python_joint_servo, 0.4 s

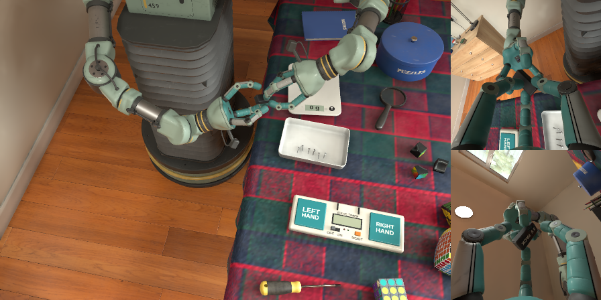R joints 71 -10 -99 61 -136 -57 144, 398 340 214, -32 88 34, -95 -29 -16, 56, tips 0 -35 146, 32 18 147, -31 18 147. L joints 43 92 -39 105 -60 81 172, 392 362 226, 22 -79 -57, -97 -21 -9, 16, tips 0 19 146, 10 -6 144, -15 -9 145. Torso joints 253. Camera 1065 408 1045, -51 -13 -85, -19 98 -4
right.servo_j([1.240, -0.181, -1.731, 1.070, -2.368, -0.987, 2.510])
right.gripper.move(0.056)
right.move_thumb(0.000, -0.035, 0.146)
right.move_index(0.032, 0.018, 0.147)
right.move_middle(-0.031, 0.018, 0.147)
left.servo_j([0.756, 1.610, -0.673, 1.835, -1.054, 1.422, 2.996])
left.gripper.move(0.016)
left.move_thumb(0.000, 0.019, 0.146)
left.move_index(0.010, -0.006, 0.144)
left.move_middle(-0.015, -0.009, 0.145)
torso.move(0.253)

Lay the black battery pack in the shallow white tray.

right.servo_j([1.239, -0.159, -1.733, 1.083, -2.368, -0.997, 2.513])
right.move_thumb(0.000, -0.036, 0.146)
right.move_index(0.031, 0.018, 0.147)
left.servo_j([0.757, 1.611, -0.673, 1.835, -1.054, 1.421, 2.996])
left.gripper.move(0.002)
left.move_thumb(-0.001, 0.004, 0.139)
left.move_index(0.011, -0.007, 0.145)
left.move_middle(-0.001, 0.009, 0.133)
